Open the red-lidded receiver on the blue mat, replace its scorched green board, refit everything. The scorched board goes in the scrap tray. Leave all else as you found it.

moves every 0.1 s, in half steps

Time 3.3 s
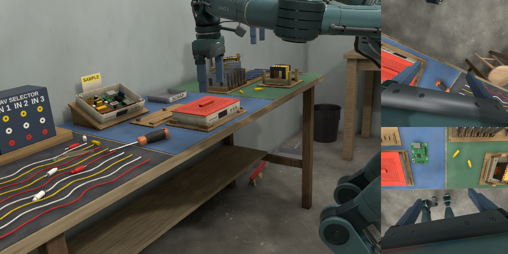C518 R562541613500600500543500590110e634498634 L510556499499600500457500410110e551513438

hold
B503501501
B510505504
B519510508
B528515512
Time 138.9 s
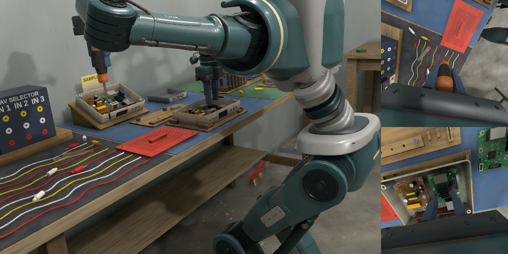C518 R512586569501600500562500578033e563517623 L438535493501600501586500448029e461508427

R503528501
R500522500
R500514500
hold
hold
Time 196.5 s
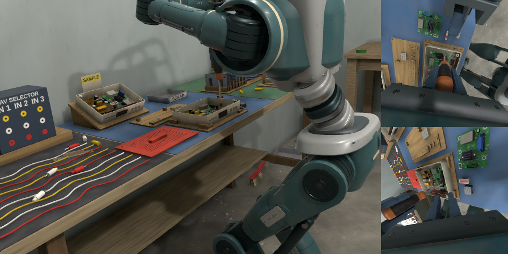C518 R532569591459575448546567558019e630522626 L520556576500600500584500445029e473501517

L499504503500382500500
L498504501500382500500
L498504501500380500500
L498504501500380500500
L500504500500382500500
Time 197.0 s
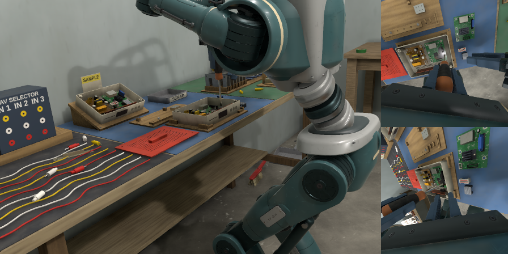C518 R532569590459575448547566558019e630522626 L519556576500600500591500542029e475495516

L500504500500382500500e509470492
L500504500500382500500
L502504499500382500500
L502504499498380501500
L503504498498380501500
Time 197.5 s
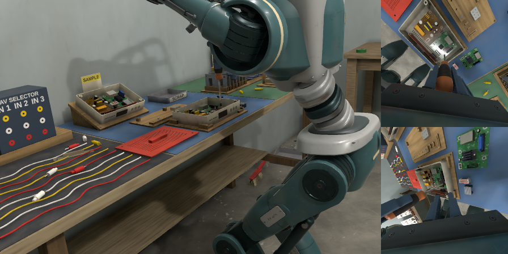C518 R532569590459575448547566558019e630522626 L519556575500600499491501600029e478487514

L503504498500390500500
L502504499500432500500
L500504500500474500500
hold
hold
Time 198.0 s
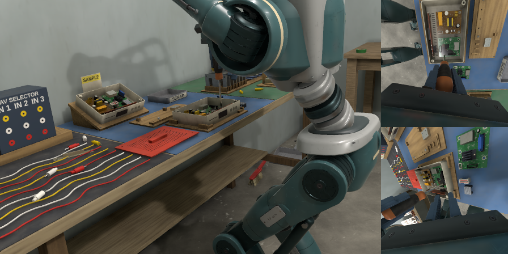C518 R532569591459575448547567558019e630522626 L519556575500600499441501581029e481483513

L501494502502520499500
L501486502502544499500
L499488503502576499500
L499494503502604499500
L499500503502614499500
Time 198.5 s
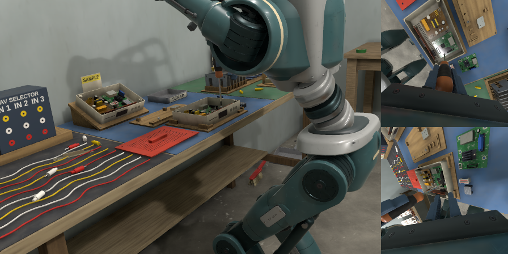C518 R532569591459575448547567558019e630522626 L519554575501600500492500600029e478486514

L499500503502616499500
L502500503503618501500
L502500503503618501500
L503500501502618499500
L503500501502618499500
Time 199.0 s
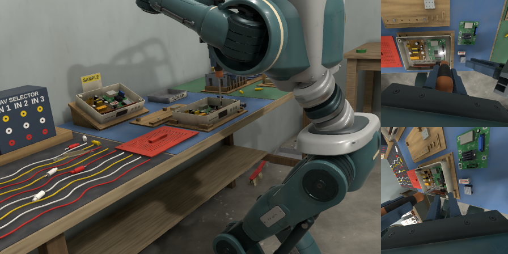C518 R532569591459575448547567558019e630522626 L519554576500600500586500551029e475495515

L503500501502618499500
L503500501502618499500e496518505
L503500501502616499500
L504500499502616499500
L503498498502618499500
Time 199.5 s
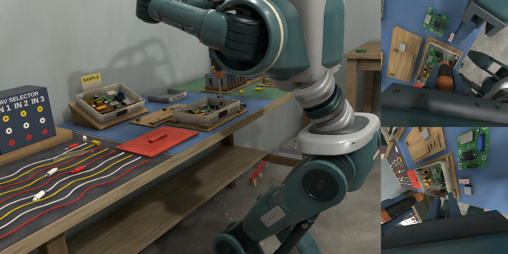C518 R532569591459575448547567558019e630522626 L520554576501600500583500445029e473501517

L502500496502618499500
L501500497502618499500
L501500497502618499500
L501500497502618499500
L501500497502618499500
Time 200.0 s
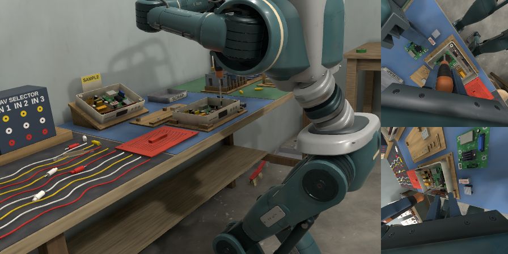C518 R532569591459575448547567558019e630522626 L521554575501600500486501401029e472507518

L498500497502618499500
L498500497502614499500
L499508498502588499500
L500516500500548500500
L500512500501480502500
